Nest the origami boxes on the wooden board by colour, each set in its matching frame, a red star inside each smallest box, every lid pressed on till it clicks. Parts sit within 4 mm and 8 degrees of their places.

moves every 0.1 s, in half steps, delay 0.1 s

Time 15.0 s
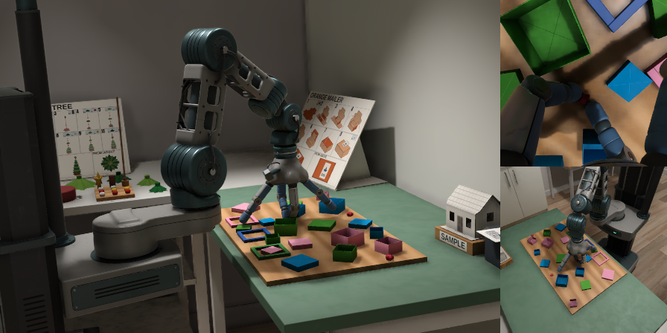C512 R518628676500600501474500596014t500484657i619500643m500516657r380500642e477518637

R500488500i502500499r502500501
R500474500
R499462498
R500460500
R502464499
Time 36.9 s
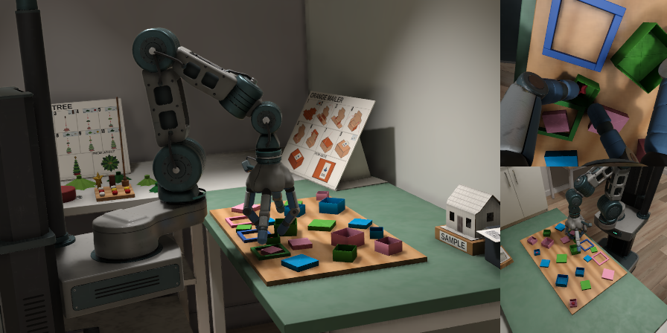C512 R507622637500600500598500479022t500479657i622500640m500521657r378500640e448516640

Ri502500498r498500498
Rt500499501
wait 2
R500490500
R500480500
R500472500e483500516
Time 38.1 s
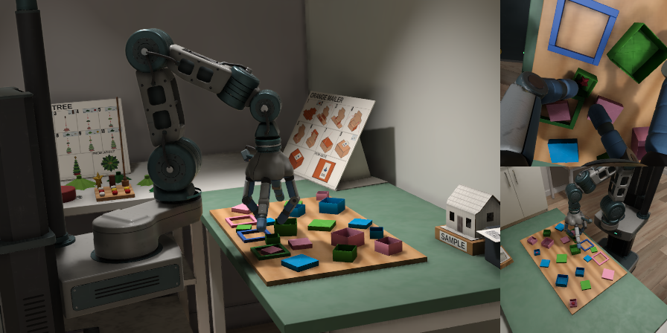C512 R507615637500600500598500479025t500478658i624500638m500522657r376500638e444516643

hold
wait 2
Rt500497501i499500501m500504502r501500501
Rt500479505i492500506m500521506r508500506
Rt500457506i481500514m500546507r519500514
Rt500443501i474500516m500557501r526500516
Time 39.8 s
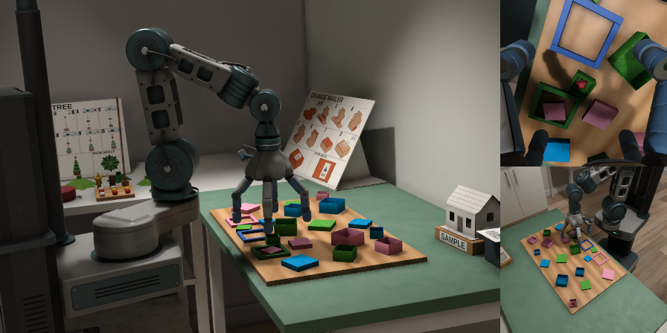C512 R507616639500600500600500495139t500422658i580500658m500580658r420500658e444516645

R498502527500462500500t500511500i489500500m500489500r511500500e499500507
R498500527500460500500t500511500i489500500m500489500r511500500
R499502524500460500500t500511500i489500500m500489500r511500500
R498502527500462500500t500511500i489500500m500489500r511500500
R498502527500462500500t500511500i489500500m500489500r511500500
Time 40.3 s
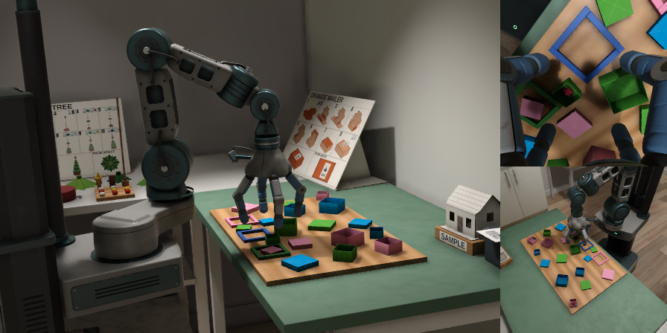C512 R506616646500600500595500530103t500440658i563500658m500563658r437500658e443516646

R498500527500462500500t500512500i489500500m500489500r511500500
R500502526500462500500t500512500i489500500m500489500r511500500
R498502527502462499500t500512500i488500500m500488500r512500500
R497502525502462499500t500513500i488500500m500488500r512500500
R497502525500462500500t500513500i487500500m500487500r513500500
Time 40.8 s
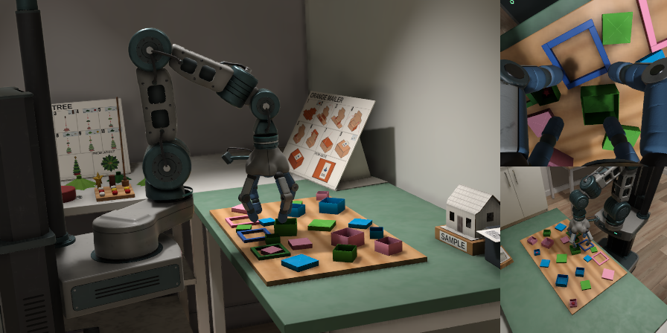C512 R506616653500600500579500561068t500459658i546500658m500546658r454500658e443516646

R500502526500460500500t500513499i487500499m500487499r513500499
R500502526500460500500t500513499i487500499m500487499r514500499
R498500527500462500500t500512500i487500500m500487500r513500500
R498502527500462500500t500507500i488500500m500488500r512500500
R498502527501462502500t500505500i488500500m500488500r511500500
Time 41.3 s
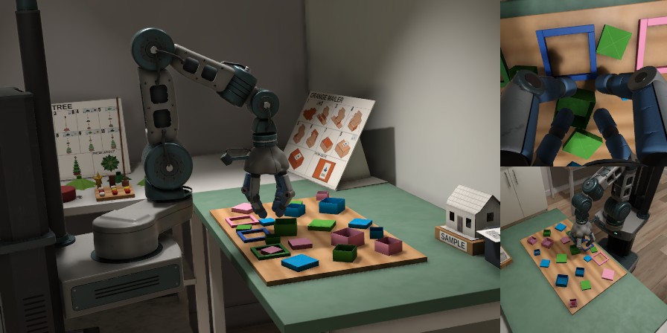C512 R505617660500600499553500585030t500478657i527500658m500527658r473500658e444515646

R497502525501462502500t500504499i495500498m500495498r505500498
R498502527500462500500t500512495i486500493m500485493r515500493
R500502526502460499500t500502499i496500498m500496498r504500498
R500502526502460499500t500506497i488500495m500488495r512500495
R499502524500462500500t500494503i504500504m500504504r496500504
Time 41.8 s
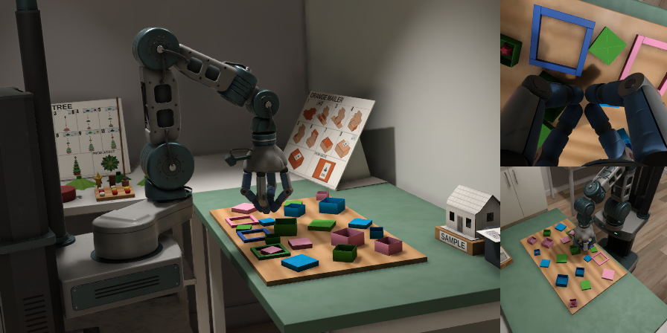C512 R505618667500600500519500598009t500486655i515500654m500514654r486500654e446515646

R497502525500462500500t500500501i500500501m500500501r500500501
R498502527500462500500t500495503i507500504m500507504r493500504
R498500527500462500500i504500502m500504502r496500502
R498500527500462500500t500497501i503500502
R497502525500462500500
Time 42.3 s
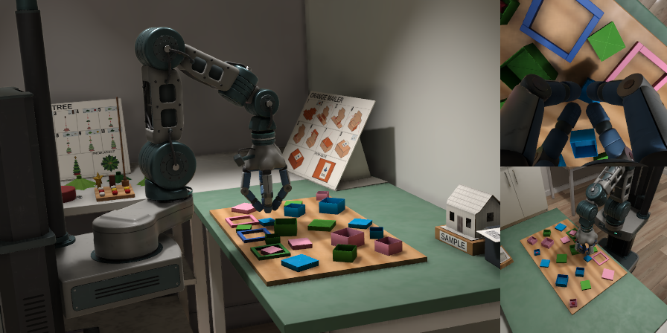C512 R504618674500600499484501599018t500482657i519500657m500518657r481500657e449515647

R500502520502466499500
R499502513502470499500
R499500507500478500500e500500506
hold
R501500502
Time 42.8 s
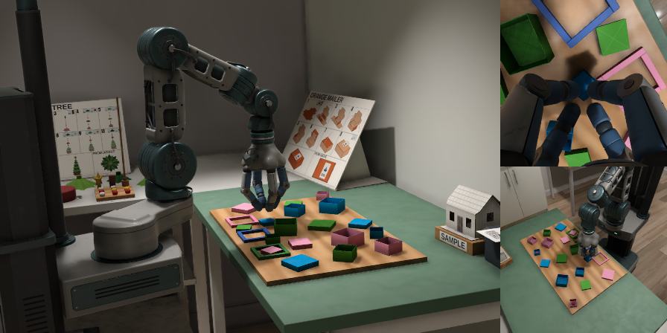C512 R504618677500600500462500593019t500481657i519500658m500519657r481500657e450515648

hold
hold
R500514500t500498500i502500500m500503500r497500500
R502528499503502501500
R502532499t500498500m500502500r498500500
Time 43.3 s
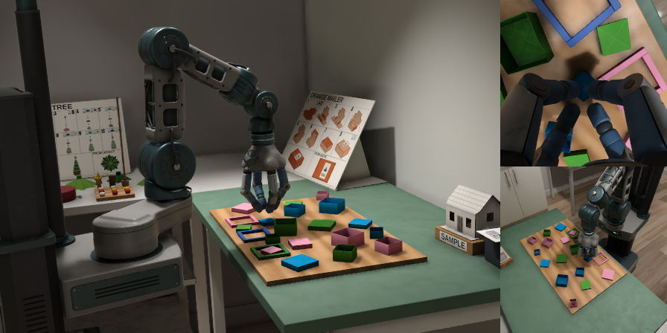C512 R504621678500600500463500593022t500480657i520500658m500521657r479500657e452516649

R501528497
R500520500
R500512500
hold
hold
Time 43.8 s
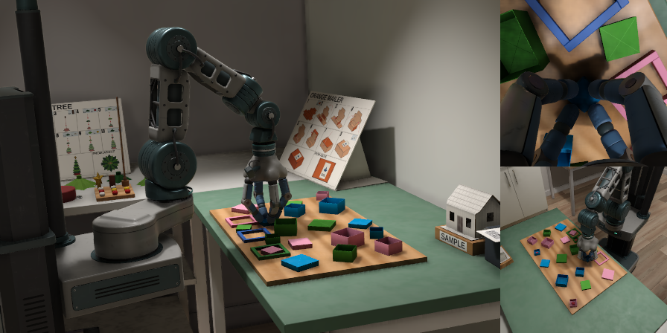C512 R504626677500600501463499593024t500479657i521500657m500521657r479500657e455516650

R500500500
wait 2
Rt500505500i495500500m500495500r505500500
hold
R500502500t500505500i495500500
Rt500505500i495500500m500501500r505500500
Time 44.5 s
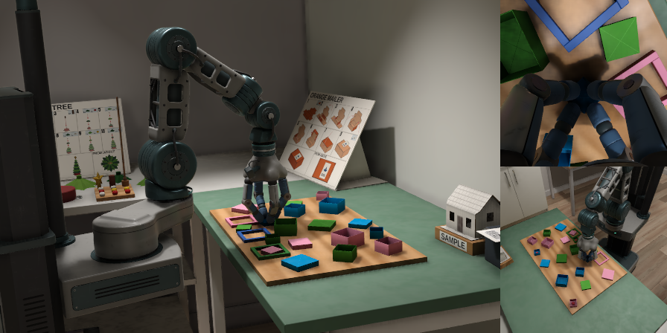C512 R504626677500600501463499593016t500483657i517500658m500518658r482500657e454516650

Rt500501499i498500499m500497499r503500499
Rt500502498i495500497m500494497r505500497
hold
hold
hold
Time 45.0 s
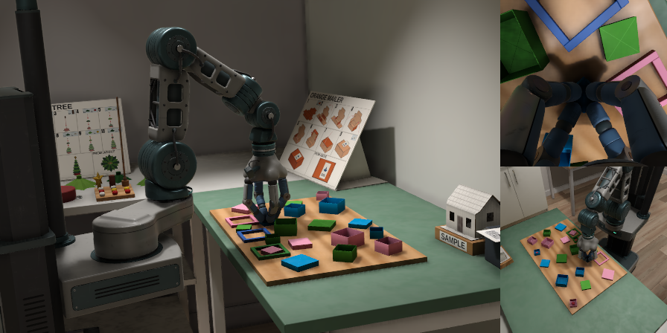C512 R504626677500600501463499593016t500483657i517500657m500518657r482500657e454516650

R500488500
R500474500
R500456500
R499448498
R500452500
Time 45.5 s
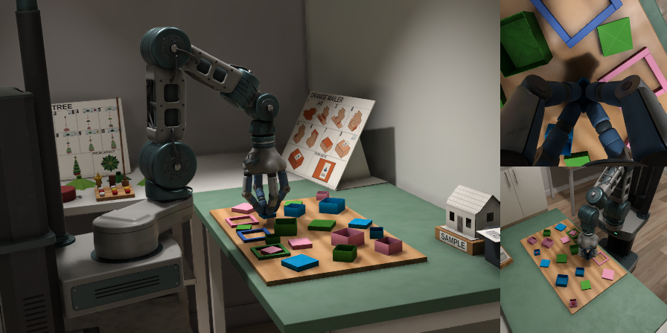C512 R504618677500600501463499593016t500483657i517500657m500518657r482500657e450515648

R502464499
R514482492498506501500
R529494481498512501500
R554500469500516500500
R575500456500518500500
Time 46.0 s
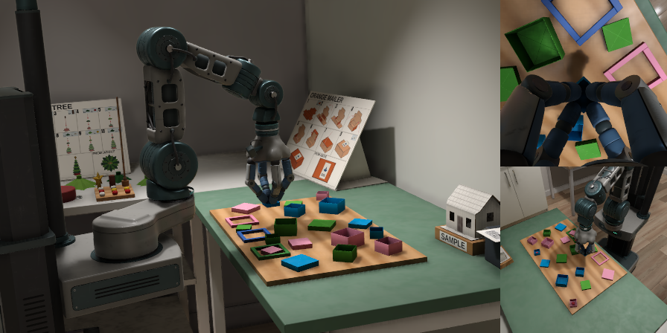C512 R508613675500600500469500595016t500483657i517500657m500518657r482500657e450515647

R588500446500520500500
R592502445500520500500
R592500445500520500500
R593500442499522498500
R593500442501522497500
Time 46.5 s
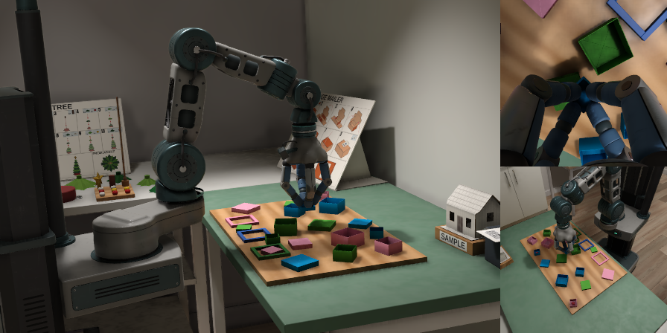C512 R534613660499600500488500599016t500483657i517500657m500518657r482500657e471517644

R592502445501522497500
R592506445500520500500
R592510445500520500500
R590512445499520498500
R583510450499520498500
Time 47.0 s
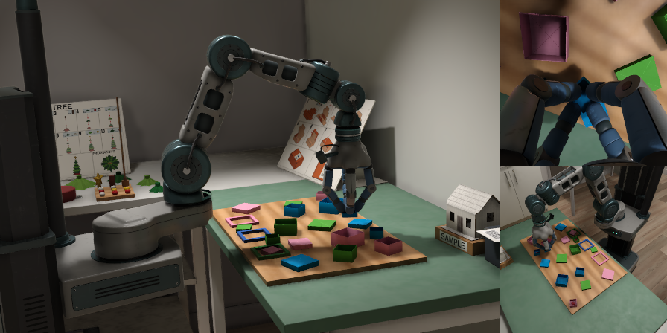C512 R558615645499600500507500600016t500483657i517500657m500518657r482500657e491524638

R563508463499518498500
R542506476501514497500
R519504488501508497500
hold
hold
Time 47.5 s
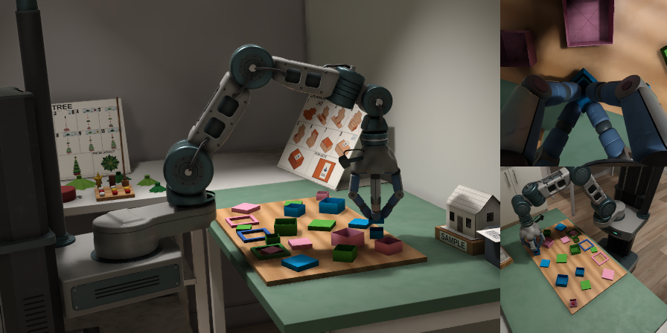C512 R568616639500600501517499598016t500483657i517500657m500518657r482500657e500528634

hold
hold
R506504504492500508500
R512510508487500516500
R513516510486500519500
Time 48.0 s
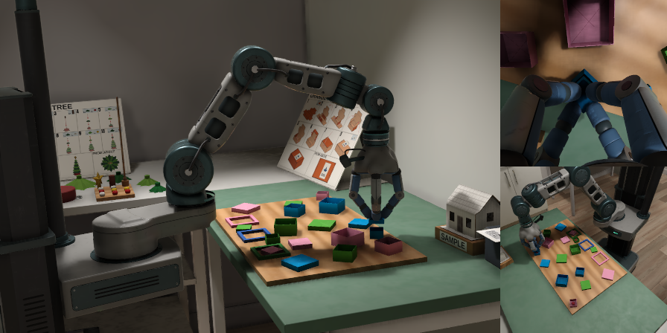C512 R569617640495600496517505598016t500483657i517500657m500518657r482500657e504531636

R507514506487500516500
R501512502491500510500
R499512503
R497508499
R494504496
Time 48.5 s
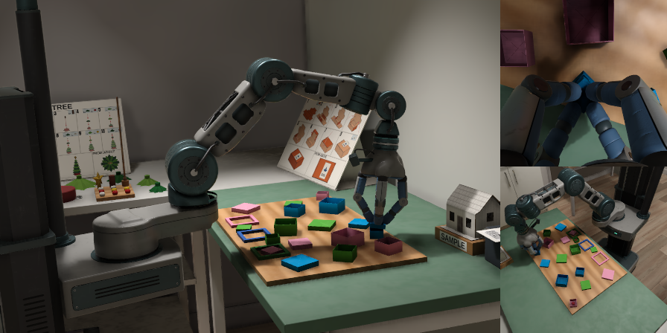C512 R569620640487599490517512598016t500483657i517500657m500518657r482500657e509536639

R494500496502500499500
R494500496503500497500
R493504494508500488500e469478493
R492506492513500479500e456470488
R491504495514500481500e460472488
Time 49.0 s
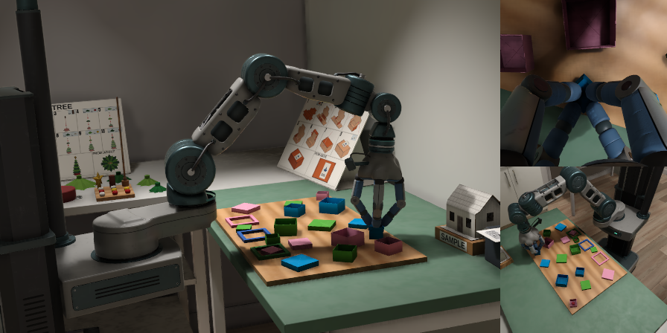C512 R568621639494600495517506598016t500483657i517500657m500518657r482500657e504532637

R495504498510500487500e475482491
hold
hold
hold
hold
R500502500
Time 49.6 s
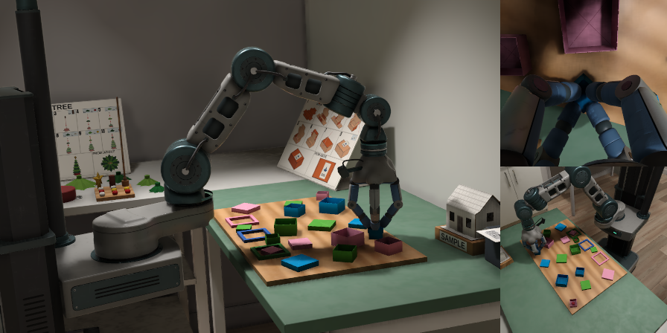C512 R567622639500600500517500598016t500483657i517500657m500518657r482500657e500529636

R500506500
R500508500
R500508500
hold
R500502500
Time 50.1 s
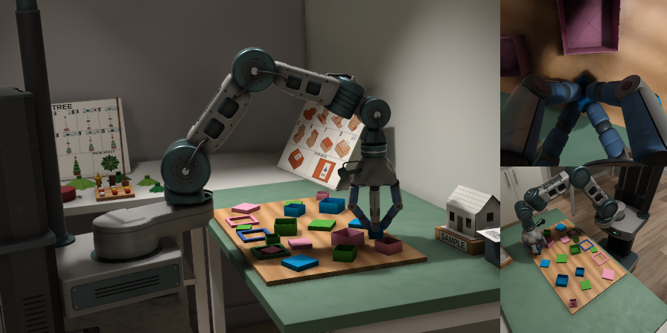C512 R567623639500600500517500598016t500483657i517500657m500518657r482500657e501530636

R500494500
R500482500
R500470500
R500466500
R500478500
hold
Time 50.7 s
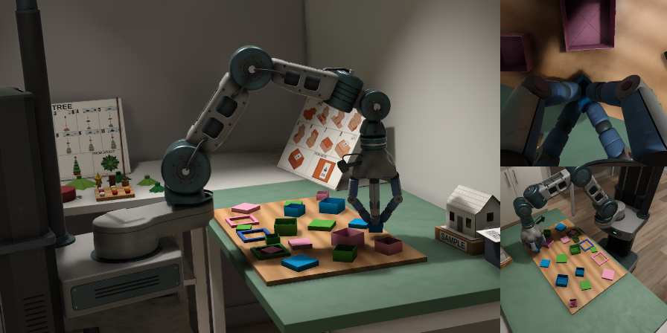C512 R567617639500600500517500598016t500483657i517500657m500518657r482500657e499528636

R500498500
hold
hold
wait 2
R491490510500504500500
R480478526500508500500
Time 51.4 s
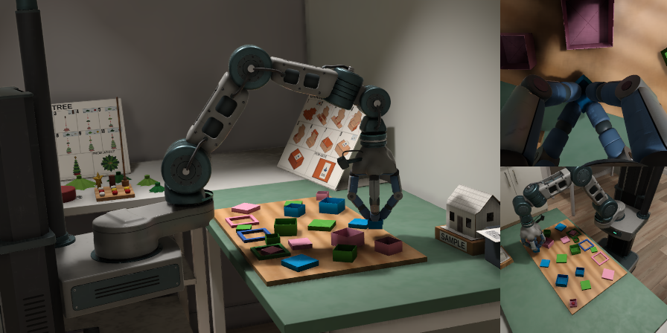C512 R567616639500600500518500598016t500483657i517500657m500518657r482500657e498528636

R462470548500510500500
R447470565500512500500
R439478577500512500500
R437490583500514500500
R435498583501514502500
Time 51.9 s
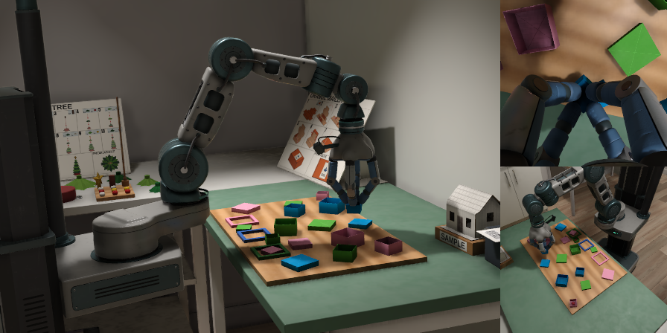C512 R554610656501600500529500596016t500483657i517500657m500518657r482500657e486522644

R435500583501514502500
R435500583500514500500
R437502583500514500500
R435506583501514502500
R436508581501512502500
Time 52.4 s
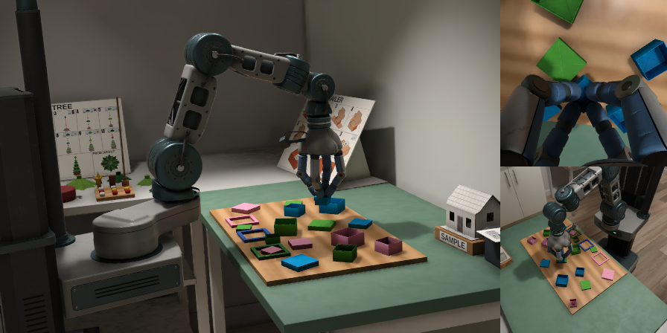C512 R536611678500600500541500591016t500483657i517500657m500518657r482500657e474520653

R438510580500512500500
R442510574500512500500
R456510555501512502500
R471506536501510502500
R487502516
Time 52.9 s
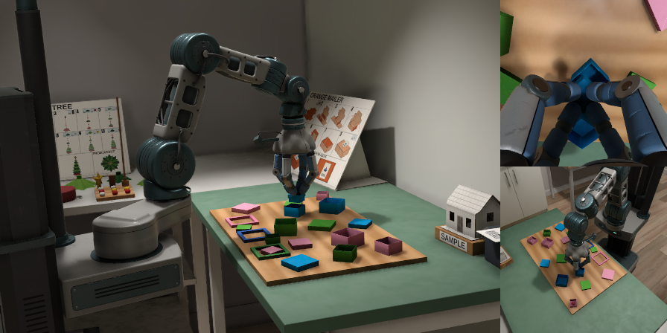C512 R523613694500600499551501586016t500483657i517500657m500518657r482500657e467520660

R496500506
hold
hold
hold
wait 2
R499510498
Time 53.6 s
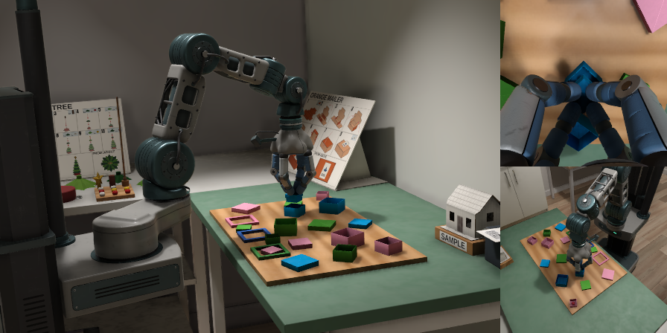C512 R523613695500600500551501586016t500483657i517500657m500518657r482500657e467520660

R499518498501500497500
R499526498
R497526499
R499524498
R499520498
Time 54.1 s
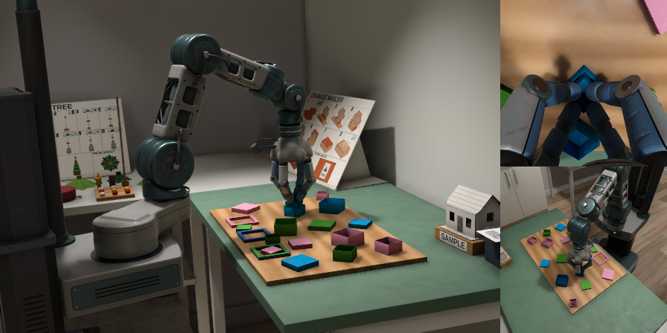C512 R523619695501600500551500586016t500483657i517500657m500518657r482500657e468521661

R499514498
R500508500
hold
R500500500
hold
hold
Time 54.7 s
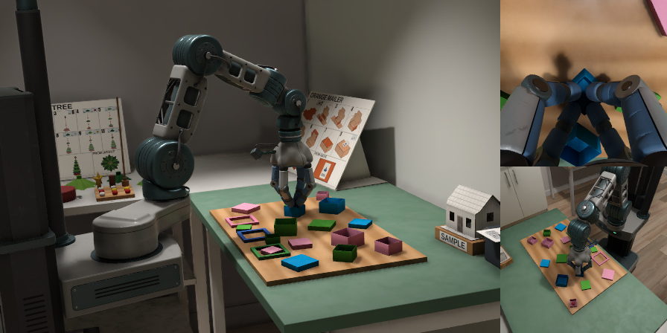C512 R523621695501600500551500586016t500483657i517500657m500518657r482500657e468521662

Rm500495498r505500498
Rt500502499i497500498m500497498r503500498
Rt500499500i501500500m500500499r500500499
Rt500496500i504500500m500503500r497500500
Ri505500500
Rm500503501r497500501
Ri502500500
hold
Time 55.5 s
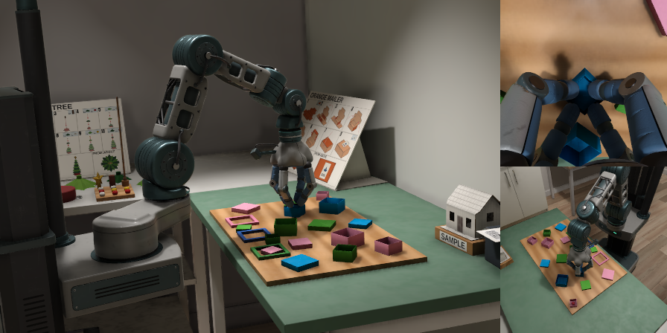C512 R523621695501600500551500586023t500479657i522500657m500521657r479500657e468521662

hold
R500490500e493500503
R497482497500498500500e487498499
R484478487500492500500
R468480470500484500500
R445486451500480500500
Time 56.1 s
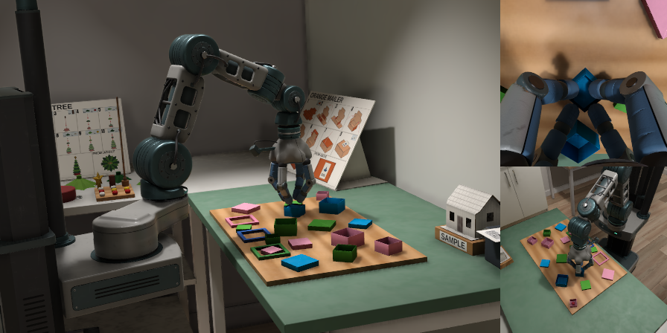C512 R521618693501600500548500588023t500479657i522500657m500521658r479500658e463519659

R426494436500476500500
R415502427500474500500
R414504423498474501500
R415506425499474503500e410496461
R421506431499476503500e410502477
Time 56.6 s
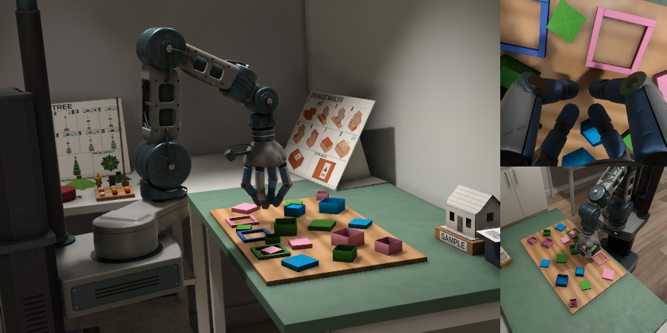C512 R501617676501600501527499596023t500479657i522500657m500521658r479500658e441515647

R439506447498478501500e428504493
R460504467498482501500e451504503
R480502484
hold
hold
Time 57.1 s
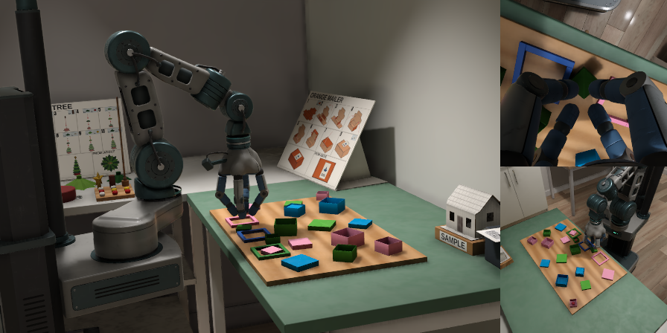C512 R489618666501600501513499599023t500479657i522500657m500521658r479500658e429516646

hold
R502514499498500501500
R502528499496498502500e525496518
R500534500e524496520
R498528501500500500500e520498516
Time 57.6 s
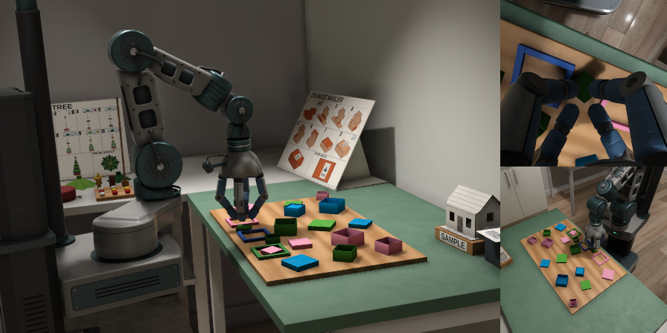C512 R490622666500600499512501599023t500479657i522500657m500521658r479500658e433516649

R499520498e513498510
R502512499e508500508
hold
hold
hold
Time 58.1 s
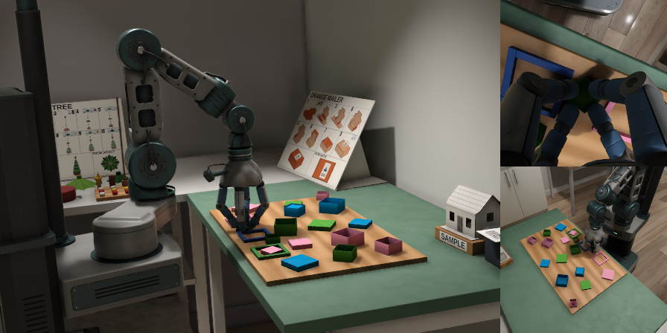C512 R489626666500600500512500599023t500479657i522500657m500521657r479500658e435515651

hold
Rt500504500i496500500m500495500r505500500
R500502500
Rt500504500i496500500m500495500r505500500
Rt500505500i496500500m500494499r506500499
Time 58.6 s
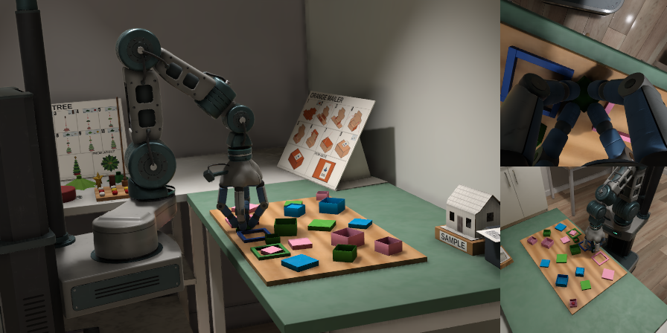C512 R489626666500600500512500599018t500482657i519500657m500519658r482500658e435515651

Rt500499500i501500500m500493499r506500499
R499504498r501500500
Rt500503499i497500499m500496499r503500499
Rt500506499i493500498m500494497r506500497
Rt500506498
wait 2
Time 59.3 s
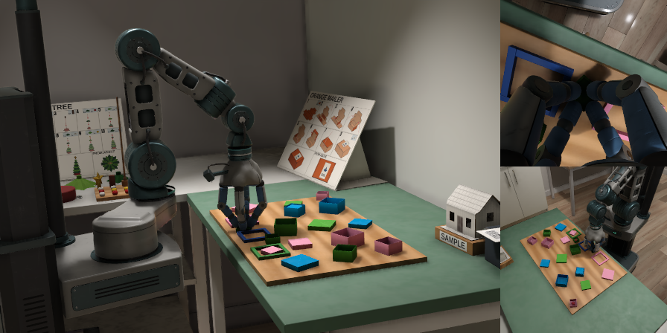C512 R489625666500600500512500599015t500483658i518500658m500517659r484500658e435515651

R499492498i494500497e492500508
R499476498e480500508
R499458498e469500504
R500450500e468500500
R500458500
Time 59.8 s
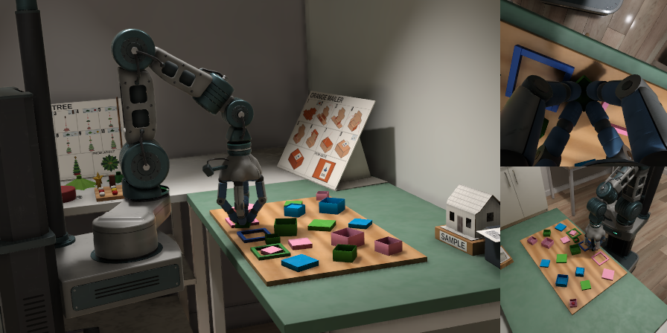C512 R489620666500600500512500599015t500482658i518500658m500517658r484500658e429515652

R503474497
R511488485500494500500
R522498469500490500500
R538502441500484500500
R553504415498482501500
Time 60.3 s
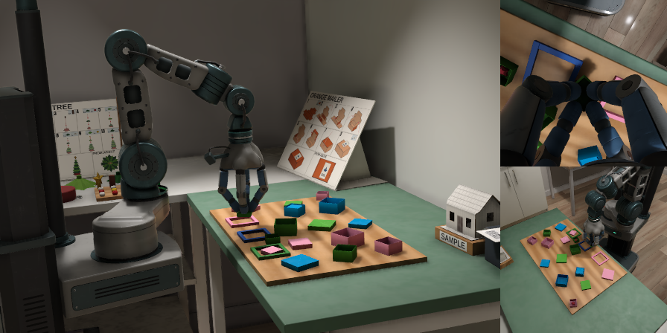C512 R492615661500600500507500600015t500482658i518500658m500517658r484500658e431515651

R563506400498480501500
R560506404500480500500
R545504427500482500500
R530502453500486500500
R514502477499492498500
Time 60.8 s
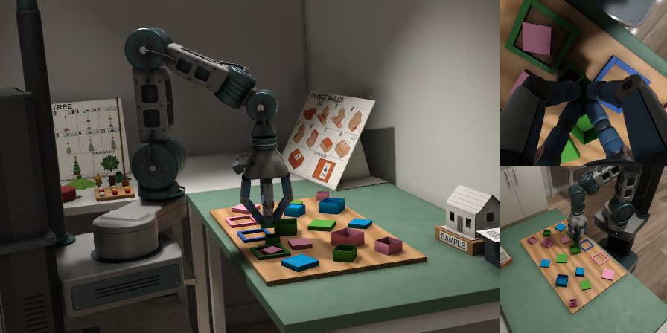C512 R505616640499600500492500600015t500482658i518500658m500517658r484500658e443515649

hold
hold
hold
hold
R503506507492500506500
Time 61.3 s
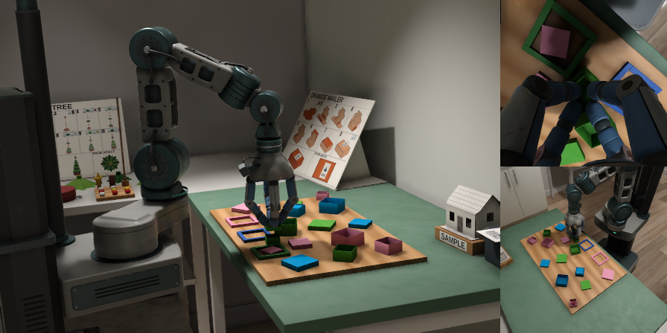C512 R507616637500600500488500599015t500482658i518500658m500517658r484500658e445515648

R505510513484500513500
R505514513483500516500
R503514507484500513500
R501512502
R500512500
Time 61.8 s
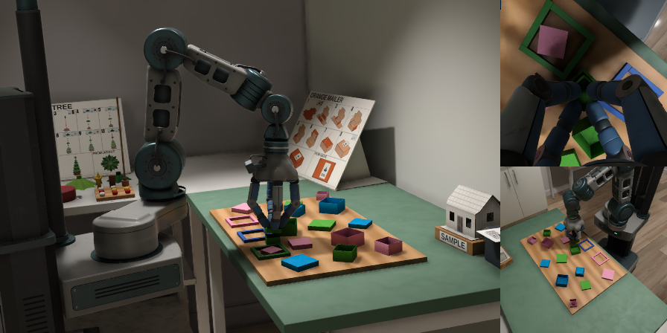C512 R508619639490599487487511599015t500483658i518500658m500517658r484500658e454516649

R498508496
R498504494
R496502495
R495502493503500497500
R494502492511500491500
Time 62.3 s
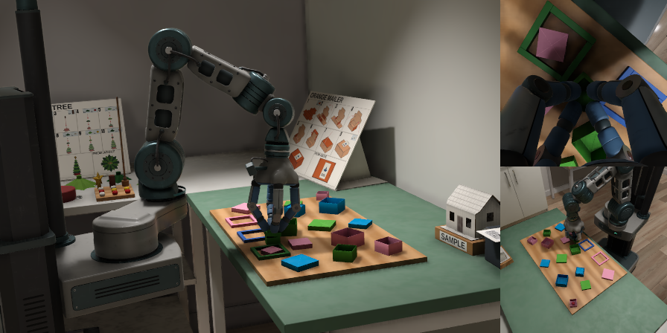C512 R507621638490599487487511599015t500482658i518500658m500517658r484500658e454516649

R494504492518500486500
R495506493518500486500
R497506497513500490500
hold
hold
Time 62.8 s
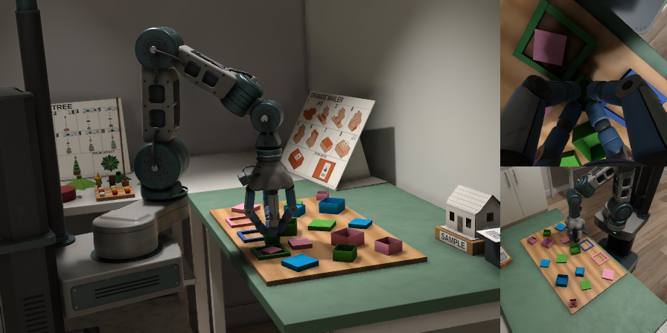C512 R506622637500600500488500599015t500483658i518500658m500517658r484500658e448515647

hold
R500502500
R500506500
R500508500
R500508500
hold
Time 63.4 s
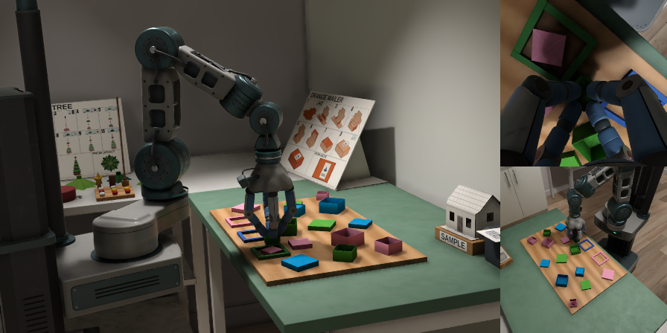C512 R506623637500600500488500599015t500482658i518500658m500517658r484500658e449515647

R500504500
R500496500
R500484500
R500470500
R500466500
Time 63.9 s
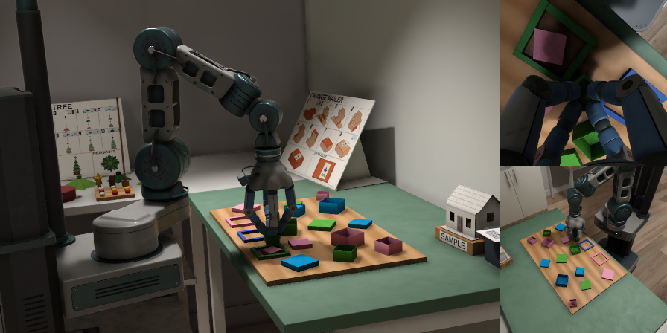C512 R506620637500600500488500599015t500482658i518500658m500517658r484500658e447515647

R500478500
hold
hold
hold
R511490491500508500500
R526478478500514500500
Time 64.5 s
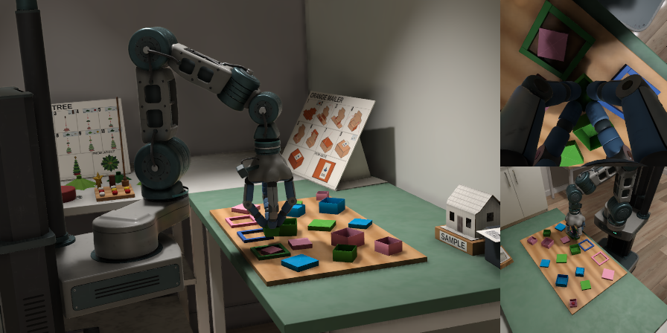C512 R507616637500600500490500600015t500482658i518500658m500517658r484500658e445515648

R549472460500520500500
R567474446500524500500
R578486437500526500500
R581496434500528500500
R583502433500528500500
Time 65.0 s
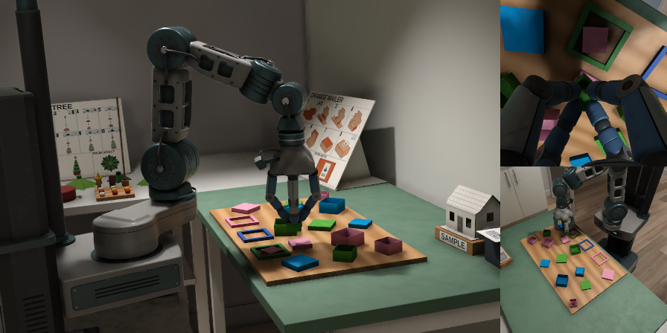C512 R524611623499600500512500599015t500482658i518500658m500517658r484500658e461516641

R582506431499526498500
R579508435499526498500e577522461
R572508440499526498500e572524464
R555508455499522498500
R538506471501518497500
